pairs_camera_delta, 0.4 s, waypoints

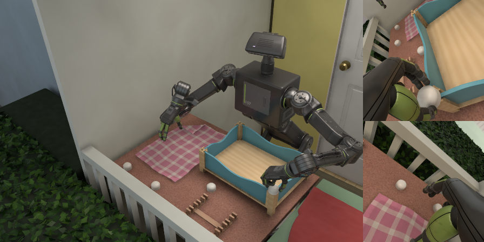R -46 58 1762, 6 81 58, -71 44 -54, 96, tips 15 -12 123, 23 105 124, 6 106 125, -10 40 69, -21 38 63. L 386 272 1502, 4 81 59, 80 33 -50, 38, tips 16 -18 124, 24 -70 125, 6 -72 126, -10 -41 62, -21 -40 56. Base. Camera 1281, -6 -81 -58

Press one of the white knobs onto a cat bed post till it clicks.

R: position x=-43 y=+2 z=+1 rotation rx=-0.2 ry=-0.8 rz=-0.2 grip=-28 thumb thumb_x=+0 thumb_y=+16 thumb_z=+1 index index_x=+1 index_y=-17 index_z=+1 middle middle_x=+0 middle_y=-17 middle_z=+0 ring ring_x=+0 ring_y=+1 ring_z=-3 little little_x=+0 little_y=+1 little_z=-3 | L: position x=-2 y=-31 z=-23 grip=+11 thumb thumb_x=+0 thumb_y=+8 thumb_z=+0 index index_x=+0 index_y=-11 index_z=+0 middle middle_x=+0 middle_y=-10 middle_z=+0 ring ring_x=+0 ring_y=+0 ring_z=+1 little little_x=+0 little_y=+0 little_z=+1 | base forward=+0 left=+0 turn_left=+0.0
